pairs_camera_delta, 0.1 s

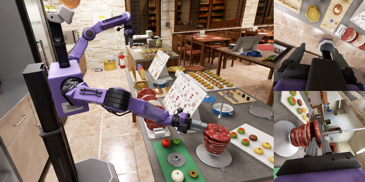R 331 183 832, 93 20 -31, 4 -89 -46, 19. L -67 -398 1431, 6 91 42, 39 37 -85, 94. Base. Camera 693, -6 -91 -42

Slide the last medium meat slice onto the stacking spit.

R: position x=-32 y=-30 z=+11 rotation rx=+4.0 ry=+0.7 rz=+2.8 grip=-1 | L: position x=-1 y=+0 z=+0 rotation rx=+0.0 ry=+0.0 rz=-0.1 | base forward=+0 left=+0 turn_left=+0.0
